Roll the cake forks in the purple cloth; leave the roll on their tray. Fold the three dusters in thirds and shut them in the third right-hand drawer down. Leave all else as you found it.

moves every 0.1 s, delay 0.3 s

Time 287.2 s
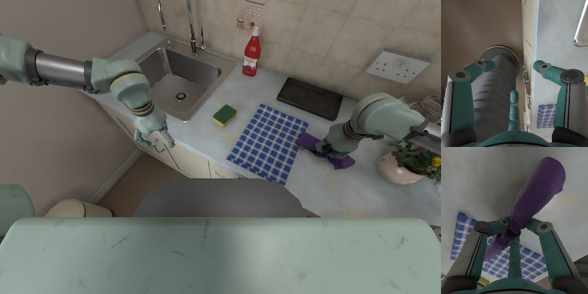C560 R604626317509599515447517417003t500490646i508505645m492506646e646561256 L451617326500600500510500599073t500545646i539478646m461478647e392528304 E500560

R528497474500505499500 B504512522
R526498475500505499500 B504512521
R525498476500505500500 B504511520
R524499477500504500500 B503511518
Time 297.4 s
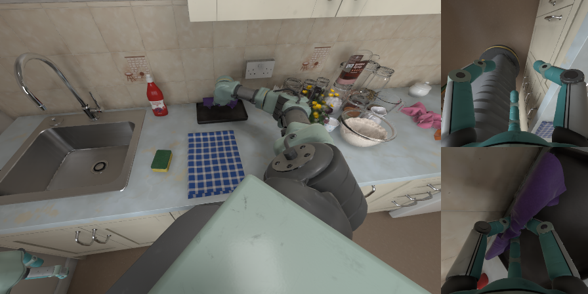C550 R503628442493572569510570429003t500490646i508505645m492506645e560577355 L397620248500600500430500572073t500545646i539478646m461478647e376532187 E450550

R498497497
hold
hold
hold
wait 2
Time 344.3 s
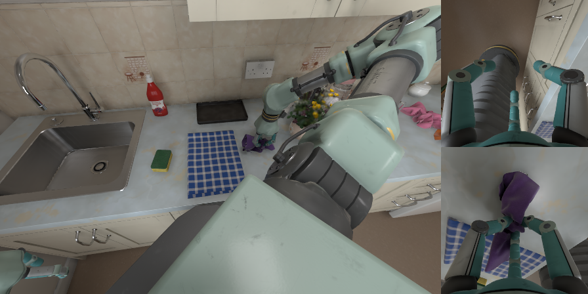C550 R547629364499600505512505401008t500487646i510506644m490507645e596524336 L397620248500600500430500572073t500545646i539478646m461478647e375532187 E450550

R498498499 B500499499
R496498499500499500500 B499499498
R494499499 B499498496
R492499499 B499498495
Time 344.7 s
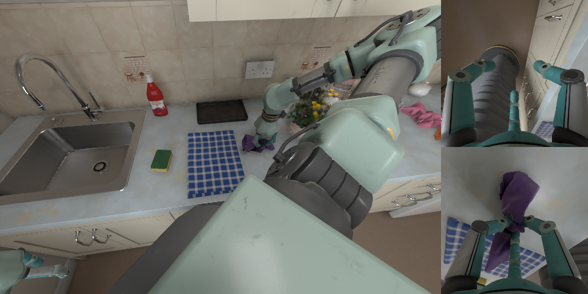C550 R547628364499600505512505401008t500487646i510506644m490507645e596524336 L397620248500600500430500572073t500545646i539478646m461478647e375532187 E450550

R490498498500499500500 B499496493
R487498499500498500500 B498496492
R485499499500498500500 B497495491
R483499499500497500500 B497495490
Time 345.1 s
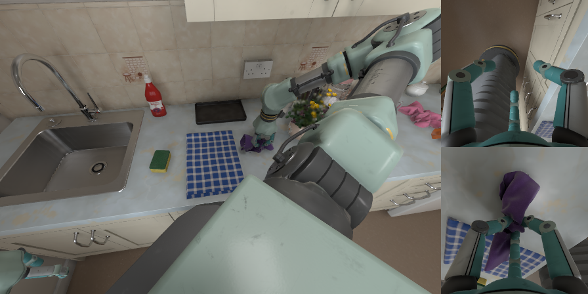C550 R545629364499600505513505401008t500487646i510506644m490507645e596526338 L397620248500600500430500572073t500545646i539478646m461478647e375532188 E450550

R481498498 B497494489
R479498498501497500500 B497494487
R477498499501497500500 B496493486
R475499498500496500500 B496492485
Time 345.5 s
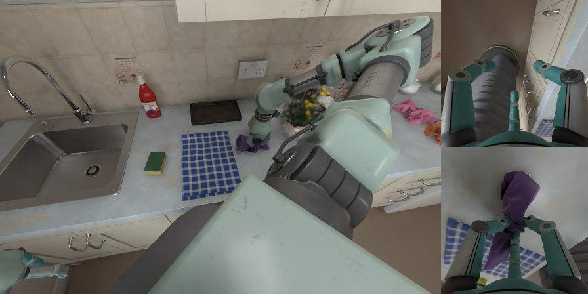C550 R540629364500600505516505401008t500487646i510506644m490507645e595530340 L397620248500600500430500572073t500545646i539478646m461478647e376532188 E450550

R473498497500496500500 B496491484
R471499497500496500500 B496491483
R469499497500496501500 B495491482
R468499496500496501500 B495490481
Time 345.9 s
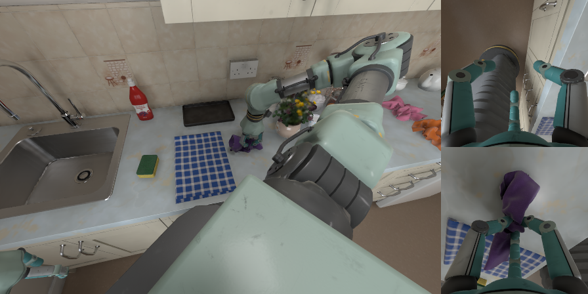C550 R531628364500600505519505402008t500487646i510506644m490507645e593538343 L397620248500600500430500572073t500545646i539478646m461478647e376532189 E450550

R467498495500496500500 B495490480
R465498495501495500500 B494489479
R463498494500495500500t500503499 B494489478
R462498493501495500500 B494488477
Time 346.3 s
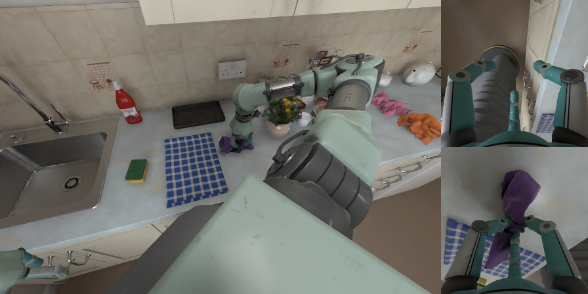C550 R521629363499600505524505403008t500488646i510506644m490507645e589552347 L397620248500600500430500572073t500545646i539478646m461478647e376532189 E450550

R461498492500495500500 B494488476
R460499492500494500500 B494488476
R459499491500494500500 B494488476
R458498490501494500500t500503499 B493487475
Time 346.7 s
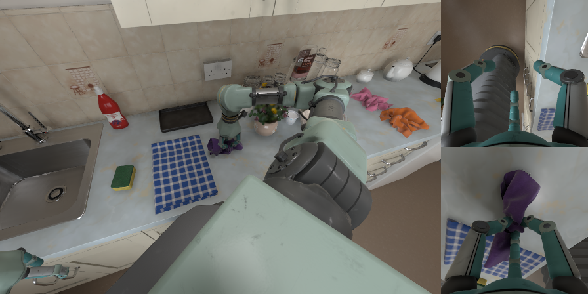C550 R508629361499600505530505405007t500488646i510506644m490507645e579567351 L397620248500600500430500572073t500545646i539478646m461478647e376532189 E450550

R457498488501494500500 B493487474
R457498488500494500500 B493487474
R457498487500494501500m502498499 B493487474
R456498486500494500500 B493486474
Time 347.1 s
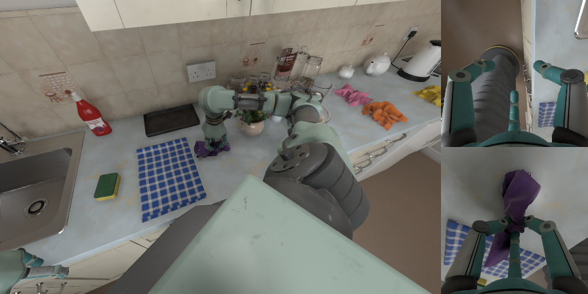C550 R492629358499600505537505407007t500489646i510506644m490507645e563577354 L397620248500600500430500572073t500545646i539478646m461478647e376532187 E450550

R456498485500494501500 B493486473
R457498485500494500500e451513500 B493486473
R457499484500494500500i499499500m501498500 B492486472
R457498482500493500500 B493486473
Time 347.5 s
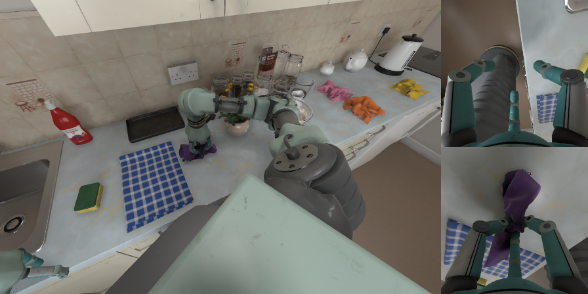C550 R478629354498600505543505410007t500489646i510506644m491507645e548581356 L397620248500600500430500572073t500545646i539478646m461478647e376532189 E450550

R457498482501493501500t500502499 B493486473
R457498481501494501500i500499500m500499500 B493486473
R458499481500494501500i501500501m499499500 B492486473
R459498480500494500500t500501500 B493487473
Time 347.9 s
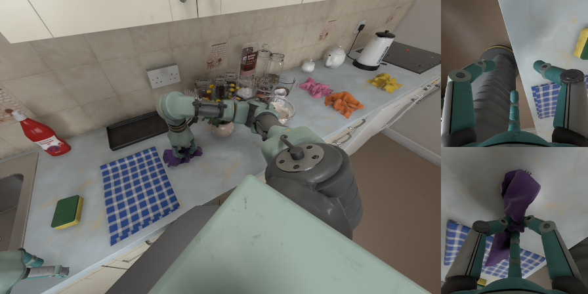C550 R461629348498600504551505414007t500489646i510506645m491507645e530585355 L397620248500600500430500572073t500545646i539478646m461478647e376532187 E450550

R461498479500494500500e455506487 B493487474
R461498478500494500500i501500500m499500500 B493487474
R462498478500494501500 B493487475
R464498479500494501500 B494487475
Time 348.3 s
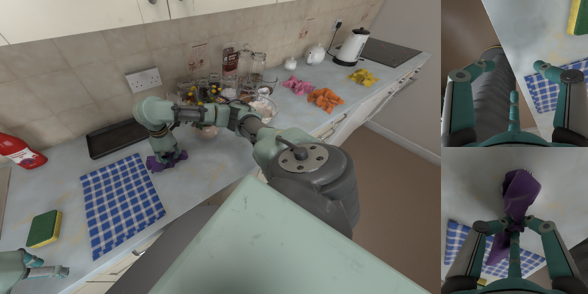C550 R446629342497600505557505418008t500489646i511507646m489507646e515586353 L398620248500600500430500572073t500545646i539478646m461478647e376532187 E450550

R465498478501494501500 B494487476
R465499479500495500500 B494488476
R467499478500495500500e463503479 B494489477
R468498478500495500500e465504478 B494489477
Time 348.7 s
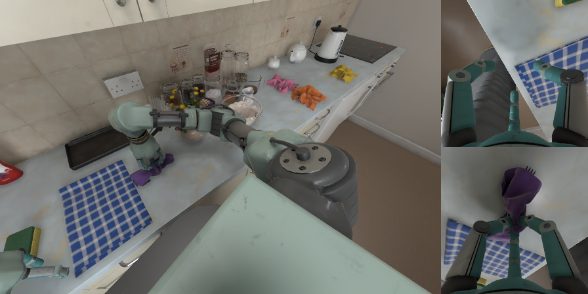C550 R435629336497600504562505422009t500489646i511507646m489507646e503587348 L398620248500600500430500572073t500545646i539478646m461478647e376532189 E450550

R470498478501495501500 B494489478
R472498479501495501500 B494489479
R474498480500495501500 B495490481
R475498481500496500500 B495490482
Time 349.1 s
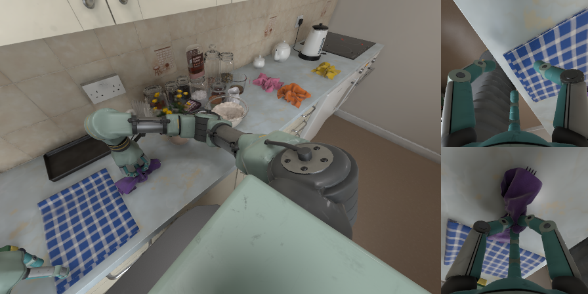C550 R422629327497600504568505426009t500489646i511507646m489507646e490587341 L398620248500600500430500572073t500545646i539478646m461478647e376532187 E450550

R476499481500496500500 B495491482
R478499482500496500500 B496491483
R480498482500496501500 B496492484
R482498484500497501500 B496492485
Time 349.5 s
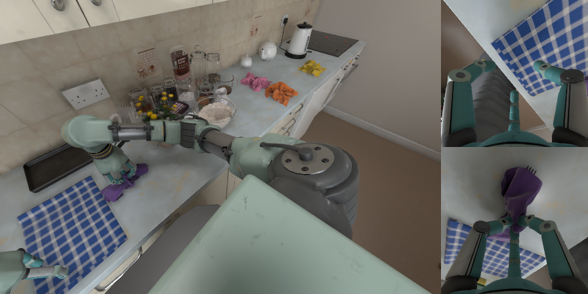C550 R412629320497600504571505430009t500489646i511507646m489507646e481586334 L398620248500600500430500572073t500545646i539478646m461478647e376532187 E450550

R483498485500497501500 B496493486
R486498486500497500500e483501480 B497494488
R487498487 B497495489
R488499488500498500500 B498495490
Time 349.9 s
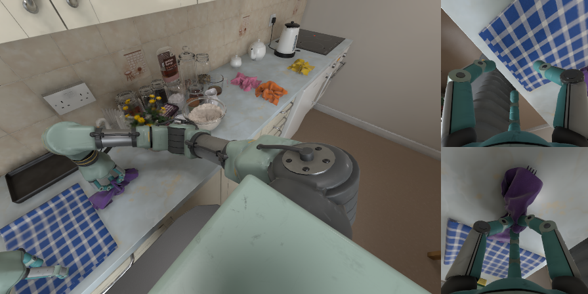C550 R405629315496600504574506433009t500489646i511507646m489507646e474586328 L398620248500600500430500572073t500545646i539478646m461478647e376532187 E450550

R490498490 B498495491
R492498491500498501500 B498496493
R494498493 B498497494
R496498494500498500500 B499498495
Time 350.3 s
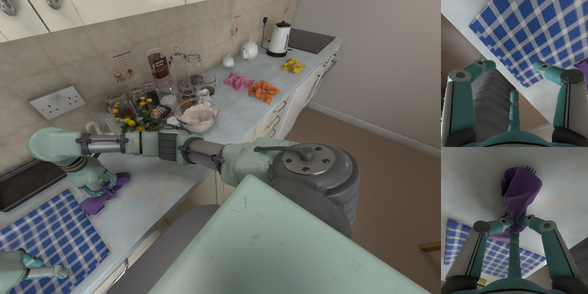C550 R400629311496600504576505435009t500489646i511507646m489507646e470586323 L398620248500600500430500572073t500545646i539478646m461478647e376532188 E450550

R497498496 B499498497
R499499497
B500499499
hold
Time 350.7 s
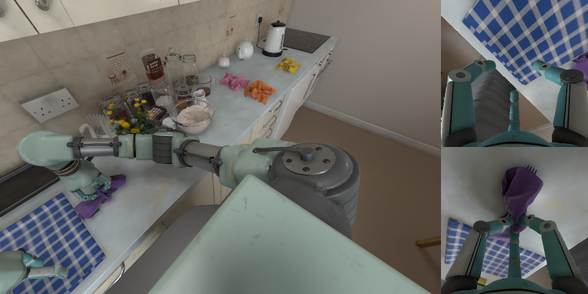C550 R398628309496600504577505437009t500489646i511507646m489507646e468585320 L398620248500600500430500572073t500545646i539478646m461478647e376532187 E450550

hold
hold
R502498500
hold
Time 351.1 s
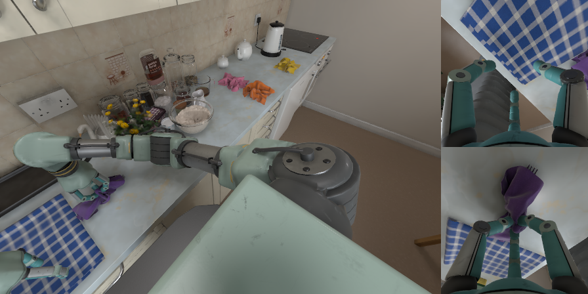C550 R397629308496600504577505437009t500489646i511507646m489507646e467585320 L398620248500600500430500572073t500545646i539478646m461478647e377532188 E450550

hold
E504501
E522504
E553510
E589518
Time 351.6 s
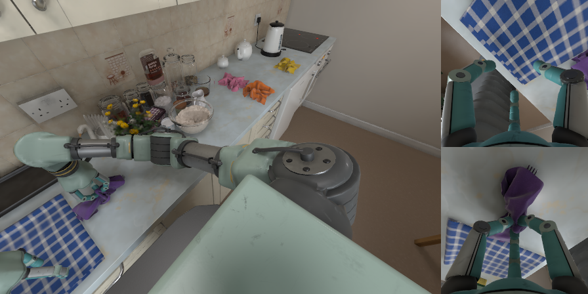C550 R397629308496600504577505437009t500489646i511507646m489507646e468585320 L398620248500600500430500572073t500545646i539478646m461478647e376532188 E450550

E619524
E636527
E636527
E619524
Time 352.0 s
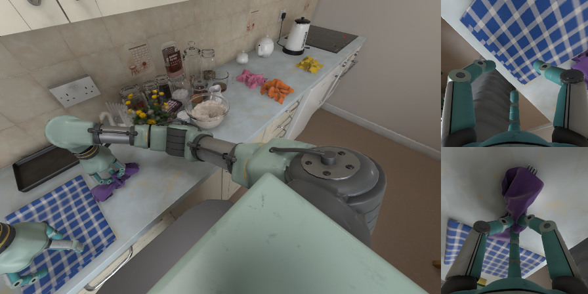C552 R417628330497600504562505422009t500489646i511507646m489507646e488584326 L404619271500600500447500585073t500545646i539478646m461478647e371531217 E462552

E586517
hold
hold
hold
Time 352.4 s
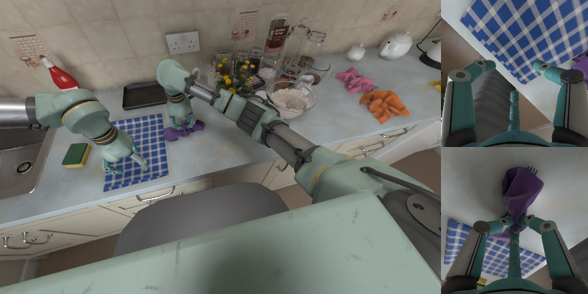C559 R481625362500600505513505401009t500489646i511507646m489507646e540582323 L440617318500600500498500600073t500545646i539478646m461478647e383529288 E493559

hold
hold
hold
hold
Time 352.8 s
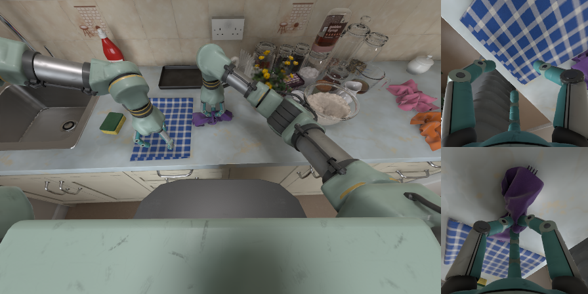C560 R496625364500600505502505400009t500489646i511507646m489507646e550581318 L451617325500600500510500600073t500545646i539478646m461478647e391528302 E500560

R502498495
R504498493
R505497489499500500500
R507497486498500500500
R507496484
R508497484498500500500
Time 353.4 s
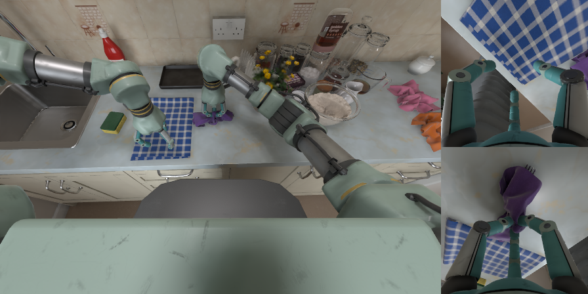C560 R497625363500600505502505400009t500489646i511507646m489507646e552582318 L451617325500600500510500600073t500545646i539478646m461478647e391528302 E500560

R507497484
R508497484498500500500
R507496484498500500500
R507496484498500500500
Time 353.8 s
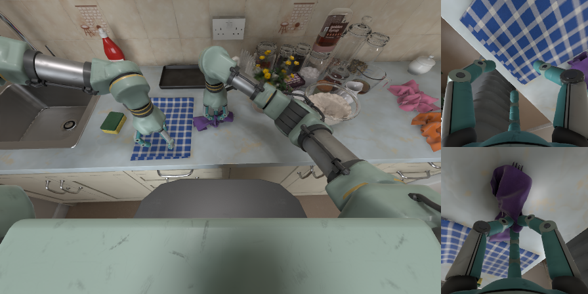C560 R499624358500600503502503400009t500489646i512507646m488507646e557582318 L451617325500600500510500600073t500545646i539478646m461478647e391528302 E500560

R507496484498500500500
R506497484497500500500
R506498484497500500500
R505499484496500500500
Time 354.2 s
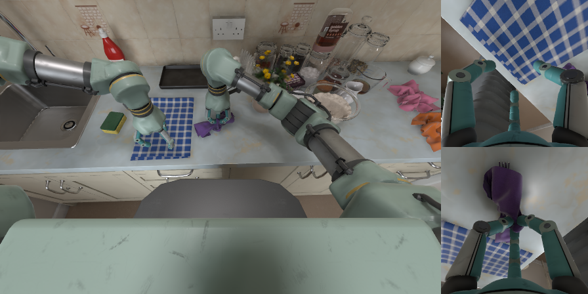C560 R501624352500600501502501400009t500489646i512507646m488507646e561581319 L450617325500600500510500600073t500545646i539478646m461478647e391528302 E500560

R505499483496500500500
R505499484495500500500e505503498
R505499484496500500500e505503498
R504500483496500500500
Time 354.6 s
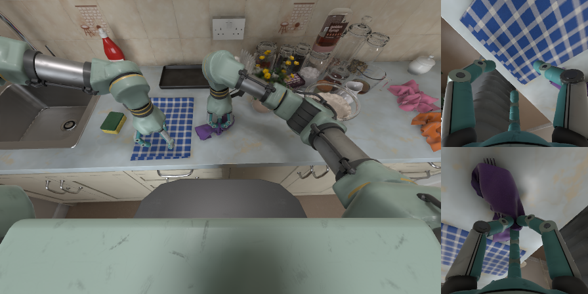C560 R503624347500600497502497400009t500489646i512507646m488507646e564580319 L450617325500600500510500600073t500545646i539478646m461478647e391528302 E500560

R504500483496500500500
R504500484496500500500
R505500484495500500500
R504500485496500500500
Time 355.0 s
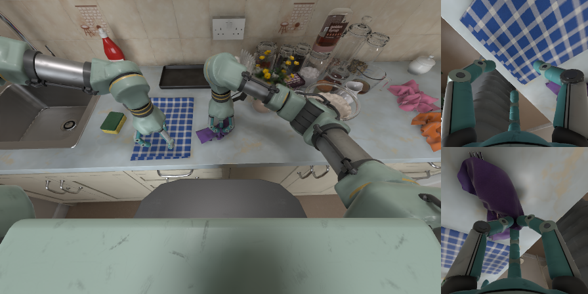C560 R504624342500600492502492400009t500489646i512507646m488507646e567581318 L450617325500600500510500600073t500545646i539478646m461478647e391528302 E500560

R503503488496500501500
R503507493
R502511498
R502512502500500500500t500497501i501500501m499500501
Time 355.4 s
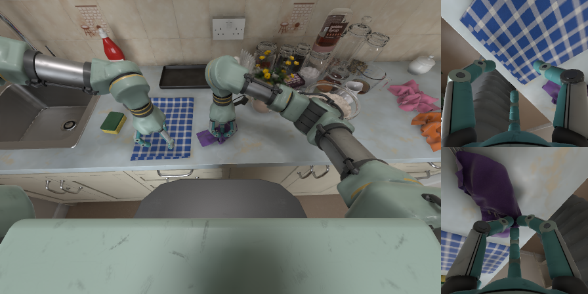C560 R505625336500599486502486401009t500489646i512507646m489507646e569581318 L450617325500600500510500600073t500545646i539478646m461478647e390528303 E500560

R501511506502500500500
R501509510504500500500
R501507512505500500500t500499500
R501506512505500500500
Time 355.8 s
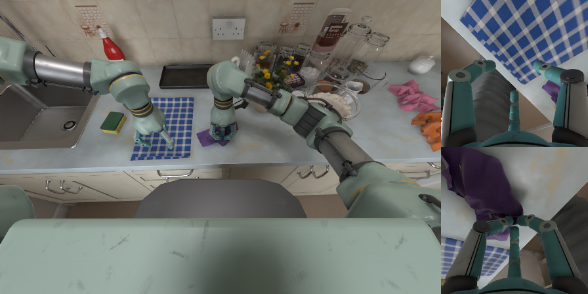C560 R505629337500599486502486401011t500487647i512507647m488507646e568584317 L450617325500600500510500600073t500545646i539478646m461478647e390528303 E500560

R501505510504500500500
R501503507503500500500
R501501504
Re496505498
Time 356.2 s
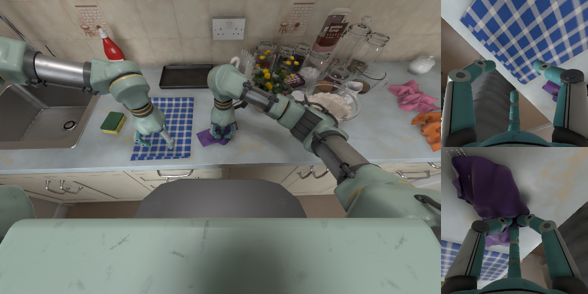C560 R505632342500600491502491400012t500487647i513507647m487507647e567587315 L450617325500600500510500600073t500545646i539478646m461478647e391528303 E500560

hold
hold
hold
hold
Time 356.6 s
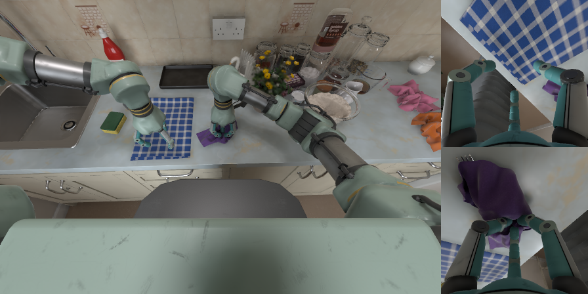C560 R505632343500600493502493400012t500487647i513507647m487507647e566588315 L450617325500600500510500600073t500545646i539478646m461478647e391528303 E500560

R501499499
Rt500499500
Rt500491500i507505500m493504500
R500498499t500482500i514509500m485509500
Rt500477500i520512500m480512500
Rt500482500
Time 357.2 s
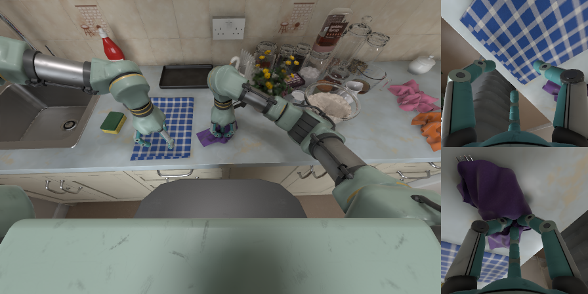C560 R505632343500600493502493400020t500482647i515509647m485509647e566588315 L450616325500600500510500600073t500545646i539478646m461478647e391528303 E500560

R501498499t500489500
hold
hold
hold
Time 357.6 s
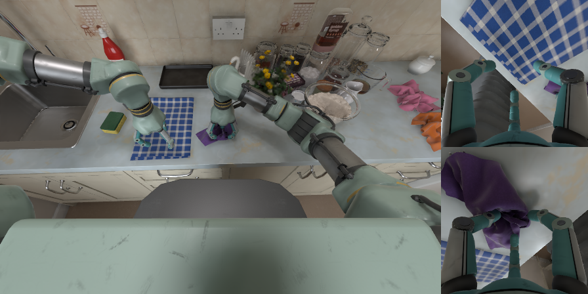C560 R505632343500600493502493400061t500461647i533519647m467519647e566588315 L450616325500600500510500600073t500545646i539478646m461478647e391528303 E500560

hold
hold
hold
hold
hold
Rt500500499
hold
Rt500501500
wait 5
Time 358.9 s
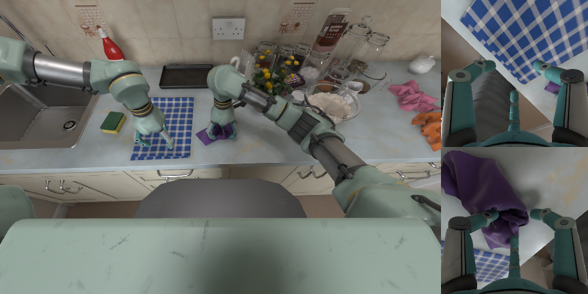C560 R505632343500600493502493400062t500461646i534520647m466519647e566588315 L450616325500600500510500600073t500545646i539478646m461478647e391528302 E500560

R502499500
R503499500
hold
R503499499
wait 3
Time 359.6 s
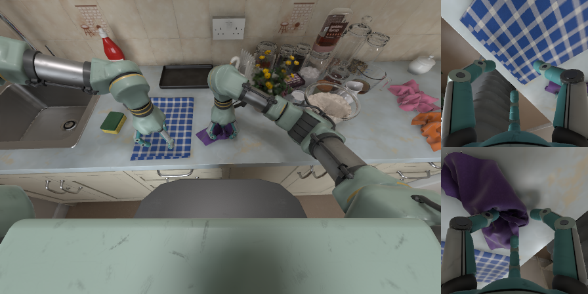C560 R506632344500600493502493400061t500461646i534520647m466519647e566588315 L450616325500600500510500600073t500545646i539478646m461478647e391528303 E500560

hold
R501493499t500507500i493496500m507496500
R501488498t500512500i489494500m511494500
R502479498t500506500i496497500m504497500
R504476496501500500500t500513496i482490493m518490493
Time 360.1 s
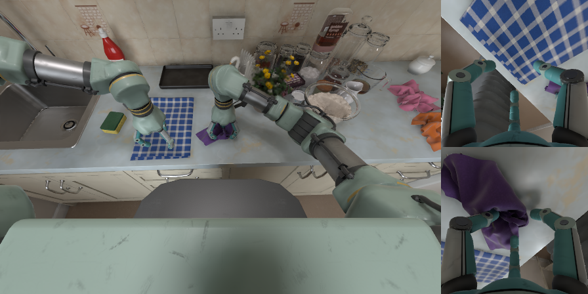C560 R506632344500600493502493400061t500462646i533519647m467519647e566588315 L450616325500600500510500600073t500545646i539478646m461478647e391528303 E500560

R511476495t500526488i468481481m532481481
R518481492502500500500t500504499i495497498m505497498
R525484490502500500500t500509498i490494496m510494496
R527486490502500500500t500486507i516510509m484510509
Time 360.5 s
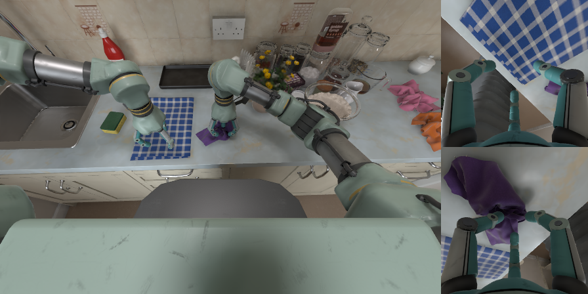C560 R507625343500600494502494400015t500482642i512507641m488507641e569582318 L450617325500600500510500600073t500545646i539478646m461478647e391528302 E500560

R527486490502501500500e527493496
R527486490502501500500e526494495
R526485490502501500500t500497500m494504502
R527486490502500500500t500499500
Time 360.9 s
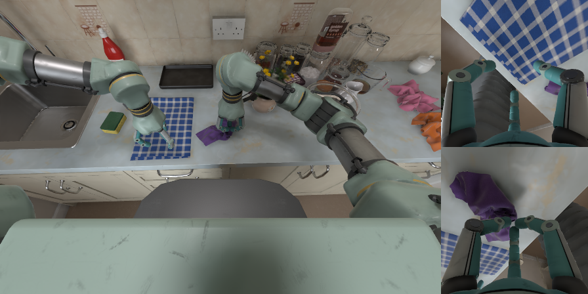C560 R514621340500600496501496400017t500481645i513507643m487507643e579578317 L450616325500600500510500600073t500545646i539478646m461478647e390528302 E500560

R526487490502500500500
R527488489502500500500
R527491488
R528495487
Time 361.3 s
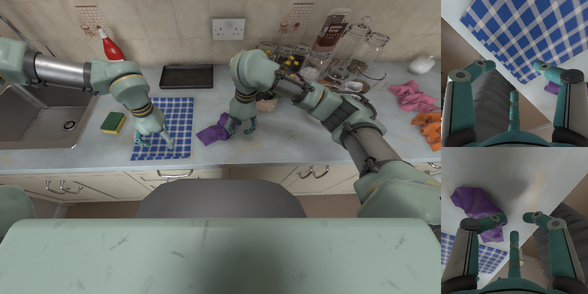C560 R523616337500600499501499400036t500474646i522513646m477513646e589575315 L450617325500600500510500600073t500545646i539478646m461478647e390528303 E500560

R528498487
R528499487
R528499487e524504485
R527499488
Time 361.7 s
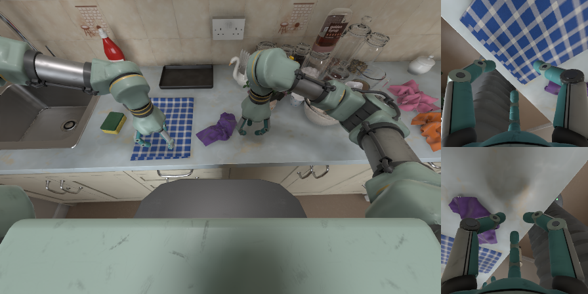C560 R533614334500600500500500400036t500474647i522513646m477513646e598573312 L450617325500600500510500600073t500545646i539478646m461478647e390528303 E500560

R523499489
R518498491
R511498494
hold
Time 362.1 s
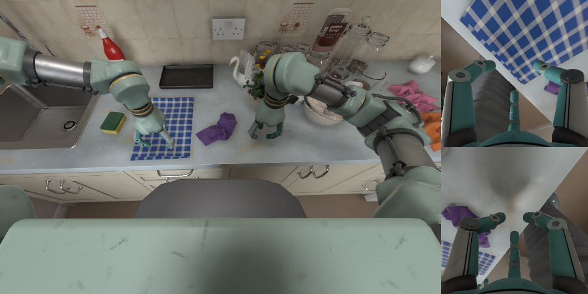C560 R542614330500600500500500400036t500474647i522513646m477513646e607573307 L450616325500600500510500600073t500545646i539478646m461478647e390528303 E500560

R501499499
hold
hold
hold
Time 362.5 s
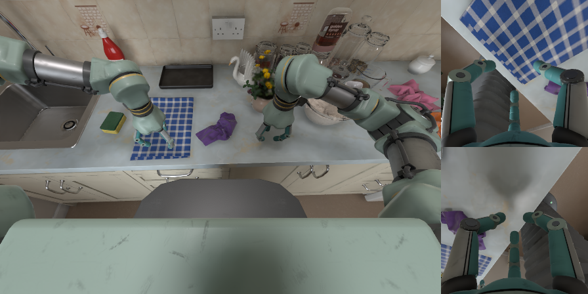C560 R546614328500600500500500400036t500474647i522513646m477513646e609573305 L450616325500600500510500600073t500545646i539478646m461478647e390528303 E500560

hold
R494499499t500503499i496498499m503498499 L499499499t500492500i493504500m507504500
R486500500t500514494i483491492m517490492 L496499499t500488500i490506500m510506500
R475500501t500504499i496498499m504497499 L493499500t500488500i490506500m510506500
R468501501t500513495i484491492m516491492 L490499501t500488500i490506500m511506500
R463501501t500495503i507504504m493504504 L489498501t500495500i496502500m505502500
